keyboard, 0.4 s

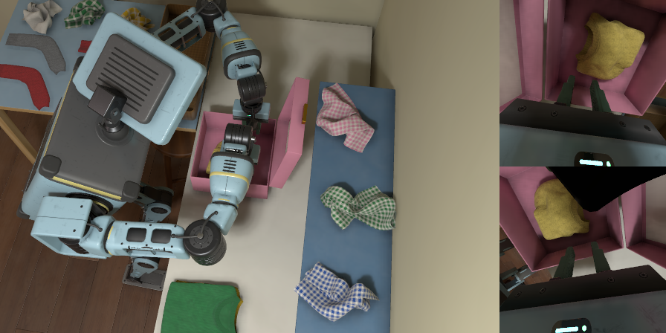R -36 1460 725, 2 99 10, 98 0 -21, 32. L -5 1481 859, 0 100 -9, -99 1 15, 30. Base. Camera 2399, -1 90 44, 100 1 0

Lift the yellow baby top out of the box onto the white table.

R> d7 f23 w7 q4 x3 L> d4 f23 s1
